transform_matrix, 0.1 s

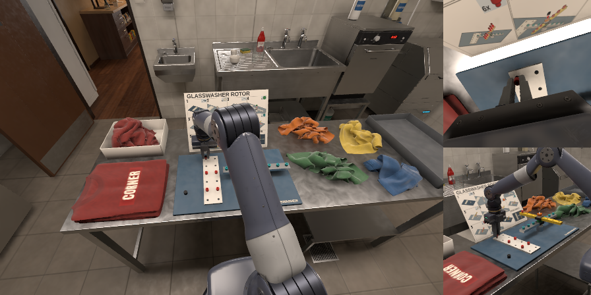R 628 166 45, 0 0 -100, 0 -100 0, 13. Base. Head -6 45. Camera 23 146 705, 70 -7 -71, -10 -100 0
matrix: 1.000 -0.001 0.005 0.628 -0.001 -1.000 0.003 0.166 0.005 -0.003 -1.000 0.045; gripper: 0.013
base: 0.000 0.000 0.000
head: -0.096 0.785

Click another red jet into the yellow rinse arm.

matrix: 1.000 -0.002 0.005 0.626 -0.002 -1.000 0.004 0.147 0.005 -0.004 -1.000 0.071; gripper: 0.000
